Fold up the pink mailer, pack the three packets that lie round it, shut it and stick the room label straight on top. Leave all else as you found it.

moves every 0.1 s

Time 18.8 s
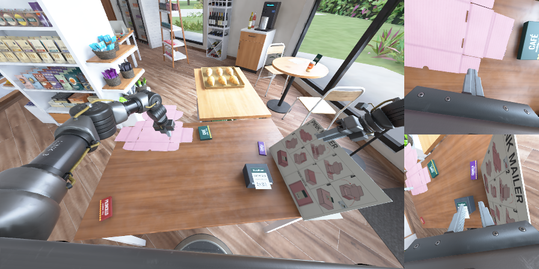C547 R626607342461587528591541501031e656539260 L452655390509598517599491495000e419568327

R448519517499501496500
R448520517499501496494
R448522517498500496500e481500538
R449523516498500495500e477499540
R450524515498501495500
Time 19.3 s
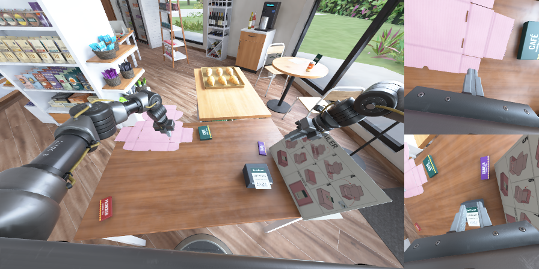C547 R601618351468591526594533499025e648540278 L452655390509598517599492495000e418568327

R450524515499501495493
R450524515499500496500
R450524514499500496500
R449524514498500496500
R448524513498501495494
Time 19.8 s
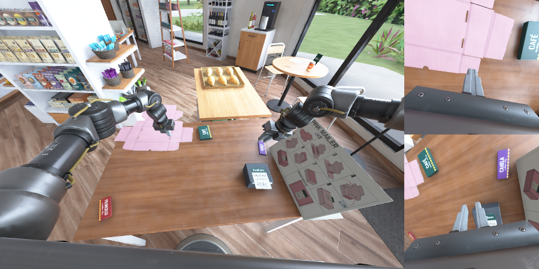C547 R578628357475594524596527498018e631543299 L452654390509598517599492495000e418568327

R448524513499501495500e453508537
R448523513499500495500
R449522512499500496500
R448522511498501496495
R448521511498501495500
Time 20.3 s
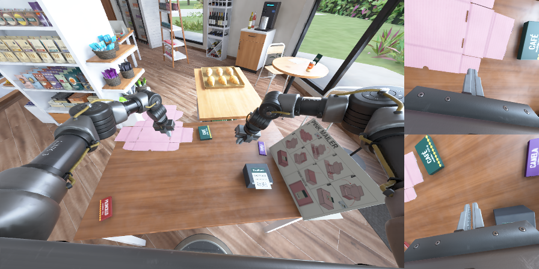C547 R550642365483596521598518496005e606550315 L452655390509598517599491495000e419568327

R447521512499500495495
R447521511499500495500
R450520510499500496500
R458516508499501496500
R469513506
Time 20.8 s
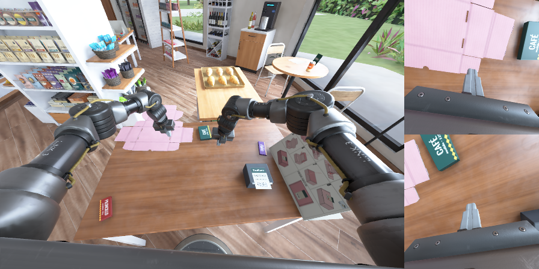C547 R525652370491598518599510495000e574558323 L452655390509598517599491495000e419568327

R482509504500500498500
R491506502
R497503501
hold
hold
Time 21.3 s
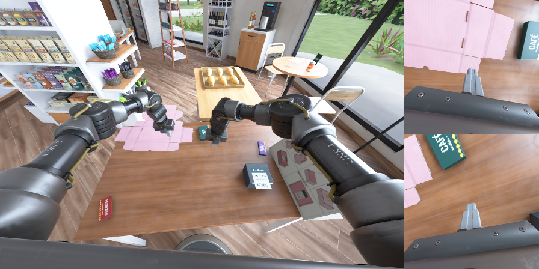C547 R519655371493598518600508495000e566560323 L452655390509598517599491495000e419568327

hold
B500500503
B499500511
B497500523
R498499499 L498500499 B495500535
R497499499 B493500547
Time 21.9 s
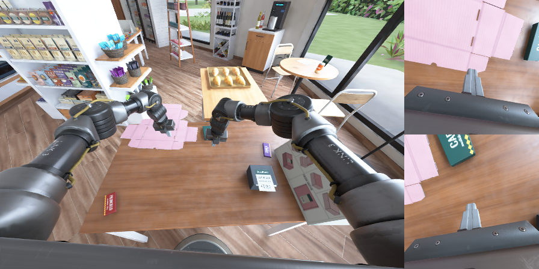C547 R519655371492598518599509495000e564560323 L451655390509598517600492495000e416568325

R497499499 L497499498 B492500557
R498499499 B491500566
L499500499 B490499573
R499499500 B490499578
L499500499 B489499582
